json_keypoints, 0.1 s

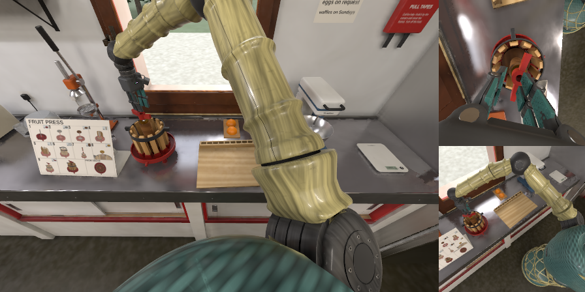R 903 -219 319, 0 -1 -100, -41 91 -1, 31. Base. Head -40 45. Camera 111 -51 752, 54 -46 -71, -64 -77 0
{"arm": {"points": [902.8, -217.1, 439.3, 913.5, -242.0, 319.7, 892.5, -195.2, 319.0]}, "base": [0.0, 0.0, 0.000], "head": [-0.698, 0.785]}

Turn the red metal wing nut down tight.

{"arm": {"points": [916.9, -243.7, 428.9, 921.1, -254.1, 309.0, 912.9, -235.9, 308.8]}, "base": [-0.1, 0.0, 0.000], "head": [-0.696, 0.785]}
